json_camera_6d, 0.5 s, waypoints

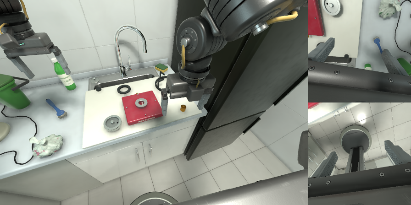R 91 19 383, 0 69 73, 98 -14 13, 110. L -375 -107 430, 0 69 73, -98 14 -13, 110. Base. Head -11 47. Camera 563, 0 -69 -73
{"right": {"position": [0.091, 0.019, 0.383], "rotation": [-0.194, -0.713, 0.673, 0.981, -0.140, 0.134], "gripper": 0.110}, "left": {"position": [-0.375, -0.107, 0.430], "rotation": [0.195, 0.712, -0.674, -0.981, 0.142, -0.134], "gripper": 0.110}, "base": [0.000, 0.000, 0.000], "head": [-0.197, 0.813]}

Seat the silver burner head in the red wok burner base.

{"right": {"position": [0.091, 0.019, 0.383], "rotation": [-0.194, -0.713, 0.673, 0.981, -0.140, 0.134], "gripper": 0.110}, "left": {"position": [-0.361, -0.093, 0.442], "rotation": [0.139, 0.719, -0.681, -0.990, 0.101, -0.096], "gripper": 0.110}, "base": [0.000, 0.000, 0.000], "head": [-0.197, 0.813]}
